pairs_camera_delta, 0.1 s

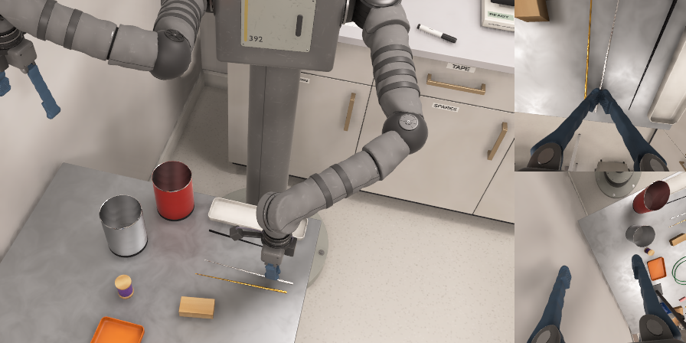R -494 -155 1244, -3 64 77, 88 38 -28, 124. L 38 245 1405, -4 64 77, 26 -74 62, 0. Camera 1267, 3 -64 -77

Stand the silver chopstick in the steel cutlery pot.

R: position x=+0 y=+0 z=+0 | L: position x=-8 y=+8 z=+11 rotation rx=+0.0 ry=+0.3 rz=+0.4
